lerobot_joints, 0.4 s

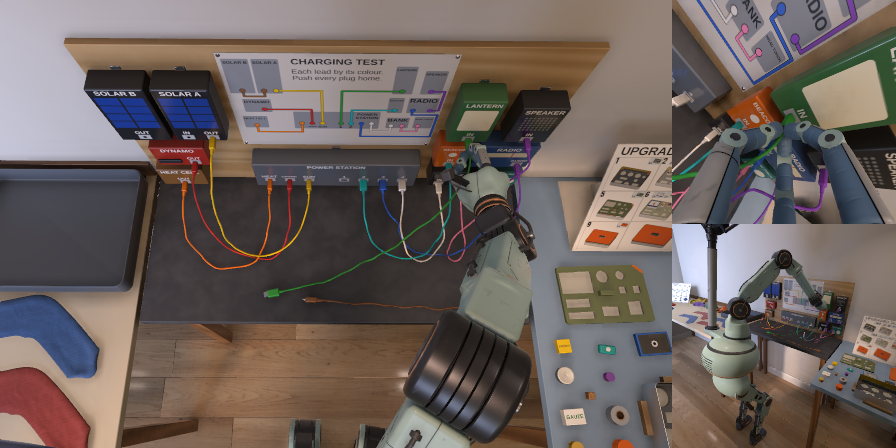R joints 27 31 99 -58 -39 102, 669 -204 1039, 91 11 -40, 30 -84 45, 3, tips 0 -10 146, 7 4 145, -8 5 146. Torso joints 263. Base. Camera 178 31 1877, 35 2 -94, 9 -100 1
{"j1.pos": 26.8, "j2.pos": 31.4, "j3.pos": 99.4, "j4.pos": -58.5, "j5.pos": -38.7, "j6.pos": 101.6, "grip.pos": 2, "thumb_x.pos": 0.0, "thumb_y.pos": -10.3, "thumb_z.pos": 146.2, "index_x.pos": 6.9, "index_y.pos": 4.4, "index_z.pos": 145.1, "middle_x.pos": -8.4, "middle_y.pos": 5.5, "middle_z.pos": 145.8, "t1.pos": 262.7, "forward.pos": 0.0, "left.pos": 0.0, "turn_left.pos": 0.0}

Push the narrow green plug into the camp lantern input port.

{"j1.pos": 27.3, "j2.pos": 29.8, "j3.pos": 101.9, "j4.pos": -58.3, "j5.pos": -39.4, "j6.pos": 100.8, "grip.pos": 0, "thumb_x.pos": 0.0, "thumb_y.pos": -2.3, "thumb_z.pos": 142.3, "index_x.pos": -1.2, "index_y.pos": -1.4, "index_z.pos": 140.1, "middle_x.pos": 0.9, "middle_y.pos": -0.3, "middle_z.pos": 139.8, "t1.pos": 262.7, "forward.pos": -0.2, "left.pos": 0.0, "turn_left.pos": 0.0}
